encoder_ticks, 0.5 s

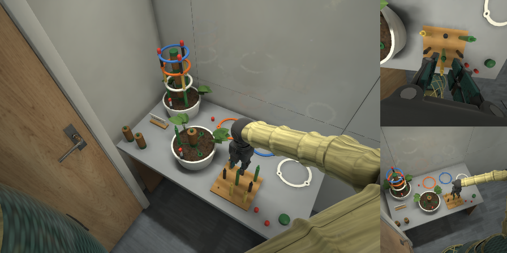R joints 99 42 51 106 -93 -56 77, 688 -212 194, 0 0 -100, -25 -97 0, 32. Torso joints 808. Base. Camera 206 -347 1051, 52 38 -77, 49 -87 -10
3172,2525,2624,3255,994,1410,2923,32,808,0,0,2048

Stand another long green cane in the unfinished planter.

3122,2501,2609,3215,963,1453,2933,32,806,0,0,2048
